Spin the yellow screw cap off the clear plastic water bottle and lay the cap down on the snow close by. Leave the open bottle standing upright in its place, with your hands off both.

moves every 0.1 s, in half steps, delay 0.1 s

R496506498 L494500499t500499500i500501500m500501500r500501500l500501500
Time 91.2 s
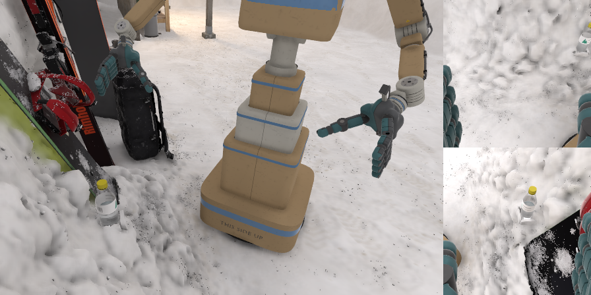C534 R411610519513564424403492476156t500404681i543593684m514593684r486593684l457593684e449518604 L605609424427548451445502583156t500597680i543407683m514407683r486407683l457407683e676543527

R514504502501498492500t500506500i500494500m500494500r500494500l500494500 L484502499501502502500t500494500i500506500m500506500r500506500l500506500
R547504508505496479500t500511500i500489500m500489500r500489500l500489500 L474504492501504502500t500488500i500512500m500512500r500512500l500512500
R579502510508496467500t500511500i500489500m500489500r500489500l500489500 L465506486500506503500t500489500i500512500m500512500r500512500l500512500
R597498511509496459500t500510499i500489500m500489500r500489500l500489500 L459506485499506506500t500490500i500511500m500511500r500511500l500511500
R607494509513494453500t500509499i500489500m500489500r500489500l500489500 L453506482499508506500t500490500i500511500m500511500r500511500l500511500
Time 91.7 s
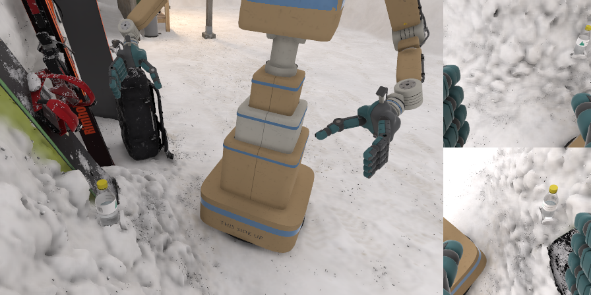C534 R424609521526564428404511475142t500414681i543582684m514582684r486582684l457582684e450516606 L600609423424546453448500585141t500586681i543419684m514419684r486419684l457419684e674546525

R608492506518494450500t500509499i500489499m500489499r500489499l500489499 L447506482499510506500t500490500i500511500m500511500r500511500l500511500
R608492496524496448500t500510499i500490499m500490499r500490499l500490499 L444504481499510506500t500490499i500510500m500510500r500510500l500510500
R607492484530498446500t500510500i500489500m500489500r500489500l500489500 L444502481499510506500t500491499i500504500m500504500r500504500l500504500
R599494460535500450500t500511500i500488500m500488500r500488500l500488500 L445502483499510506500t500502500i500499500m500499500r500499500l500499500
R584498432540504453500t500511500i500488500m500488500r500488500l500488500 L445502485499510506500t500493501i500504500m500504500r500504500l500504500
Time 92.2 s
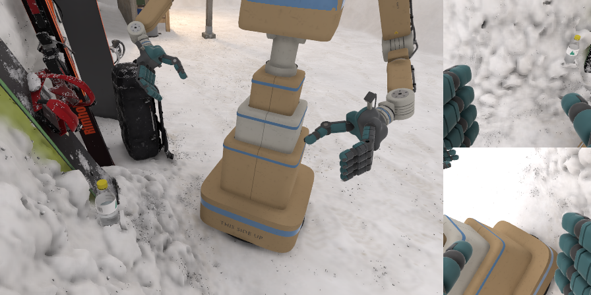C534 R456606520557558442421559482112t500428681i543565684m514565684r486565684l457565684e453518608 L587610418418540459455499589115t500572681i543432684m514432684r486432684l457432684e664556518

R558500406540510463500t500511500i500495500m500495500r500495500l500495500 L445502485499512506500t500498500i500502500m500502500r500502500l500502500
R532502391535512477500t500505500i500499500m500499500r500499500l500499500 L444500484499512506500
R513500382528514484500t500508500i500496500m500496500r500496500l500496500 L444498484499512506500t500501499i500499500m500499500r500499500l500499500
R502498380523516491500t500502500i500497500m500497500r500497500l500497500 L445498485499512506500t500492500i500504500m500504500r500504500l500504500
R495496380519518496500t500504500 L446496487498514504500t500499500i500500499m500500499r500500499l500500499
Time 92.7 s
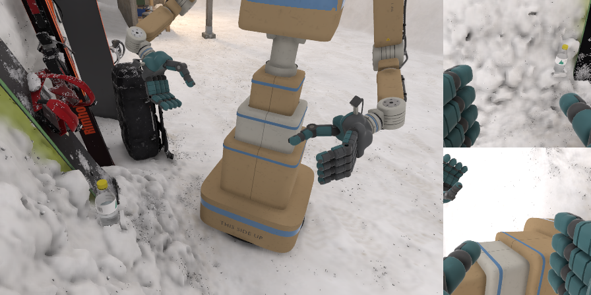C534 R469605493567558453440579513091t500439681i543556684m514556684r486556684l457556684e456539593 L572609413412534468465498594112t500571681i543433684m514433684r486433684l457433684e653563510

R490494381520520498500t500508500i500497500m500497500r500497500l500497500 L446498487498514504500t500495500i500502500m500502500r500502500l500502500
R482492382522522499500t500518499i500493500m500493500r500493500l500493500 L445498485498514504500t500502499i500499500m500499500r500499500l500499500
R473492384524522502500t500501500i500499500m500499500r500499500l500499500 L445498483498514504500i500499500m500499500r500499500l500499500
R462492389527524507500i500502500m500502500r500502500l500502500 L447498482497514502500
R450490390530528511500 L447502482498514501500t500501500
